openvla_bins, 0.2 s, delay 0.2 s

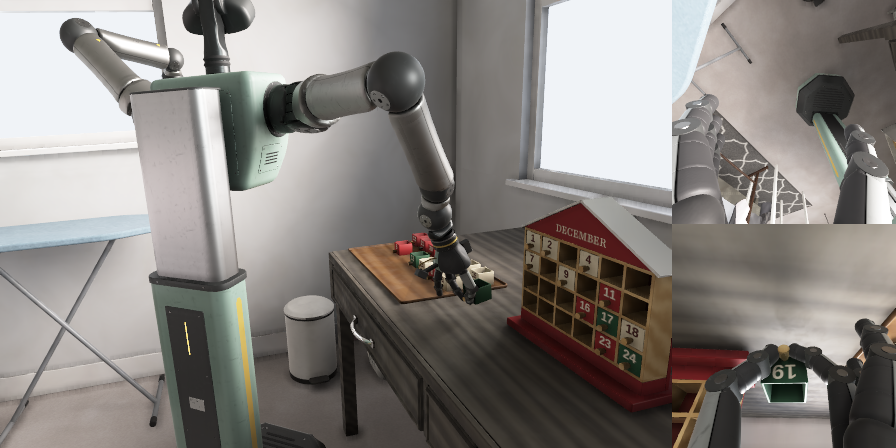R 314 176 1126, 39 86 33, -38 -18 91, 7, tips 0 -13 145, 23 79 145, 0 11 146, -23 77 145. L -552 -271 1652, 5 97 24, 91 5 -41, 126, tips 0 76 145, 23 -74 147, 0 -74 147, -23 -74 147. Base. Camera 1303, -5 -97 -24

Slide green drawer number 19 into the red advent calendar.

139 135 100 128 127 125 0 128 128 128 128 128 128 128 128 128 128 128 128 128 128 128 128 128 128 255 128 128 128 128 128 128 128 128 128 128 128 128 128 128 128
